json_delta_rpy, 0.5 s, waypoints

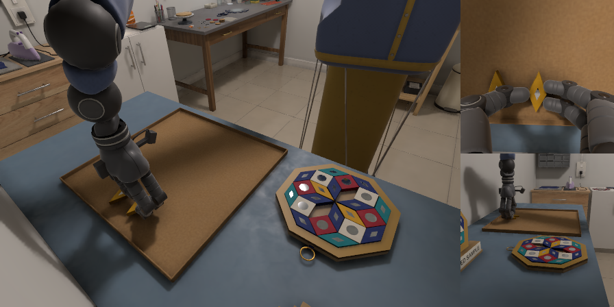R 885 -392 22, 0 -1 -100, 21 98 -1, 20, tips 0 -23 158, 15 18 160, -15 20 161. Camera 1103 -26 461, -67 -38 -64, -46 89 -5

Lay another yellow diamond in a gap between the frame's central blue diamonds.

{"arm": {"position": {"x": -41.9, "y": 77.8, "z": 22.4}, "rotation": {"roll": 0.1, "pitch": -0.2, "yaw": -3.9}, "grip": 0.04, "thumb": {"thumb_x": 0.0, "thumb_y": 4.5, "thumb_z": -1.8}, "index": {"index_x": 0.0, "index_y": -3.0, "index_z": -1.1}, "middle": {"middle_x": 0.0, "middle_y": -5.0, "middle_z": -2.1}}}
